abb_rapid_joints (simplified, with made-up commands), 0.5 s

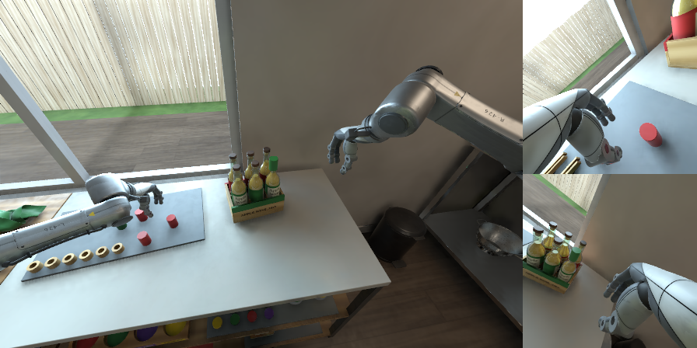R joints 60 66 -37 110 -114 82 -138, 605 -219 1132, 0 0 -100, 98 18 0, 35, tips 14 25 134, 26 76 136, 7 77 135, -11 44 71. L joints 29 71 -50 108 37 -50 56, 634 416 894, 0 0 -100, -100 0 0, 47, tips 13 -19 134, 26 -82 136, 7 -82 135, -11 -43 71. Torso joints 780. Base. Camera 141 2 1487, 76 1 -65, 1 -100 0
T_ROB_R: MoveAbsJ [59.8,65.8,-37.0,110.2,-113.8,81.9,-138.4], v10, fine, tool0;
T_ROB_R: g_MoveTo 34.8;
T_ROB_R: Set_thumb [14.4,25.3,134.1];
T_ROB_R: Set_index [26.0,75.9,135.9];
T_ROB_R: Set_middle [6.5,76.6,135.1];
T_ROB_R: Set_ring [-10.9,43.8,71.4];
T_ROB_L: MoveAbsJ [29.2,70.6,-49.5,107.9,37.5,-50.4,55.6], v10, fine, tool0;
T_ROB_L: g_MoveTo 46.9;
T_ROB_L: Set_thumb [13.4,-19.2,134.2];
T_ROB_L: Set_index [26.1,-82.2,136.0];
T_ROB_L: Set_middle [6.7,-82.4,135.4];
T_ROB_L: Set_ring [-10.7,-43.1,71.4];
Set_torso [779.5];
Set_base [0.0,0.0,0.0];

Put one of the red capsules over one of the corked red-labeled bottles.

T_ROB_R: MoveAbsJ [60.0,65.8,-37.0,110.1,-113.7,82.0,-138.4], v10, fine, tool0;
T_ROB_R: g_MoveTo 35.0;
T_ROB_R: Set_thumb [14.1,25.4,134.0];
T_ROB_R: Set_middle [6.5,77.3,135.1];
T_ROB_R: Set_ring [-10.9,43.7,71.5];
T_ROB_L: MoveAbsJ [29.1,66.5,-50.6,114.6,29.4,-60.7,66.5], v150, fine, tool0;
T_ROB_L: Set_thumb [13.9,-19.0,134.2];
T_ROB_L: Set_ring [-10.7,-43.0,71.4];
Set_torso [778.4];
Set_base [0.1,-0.2,0.0];
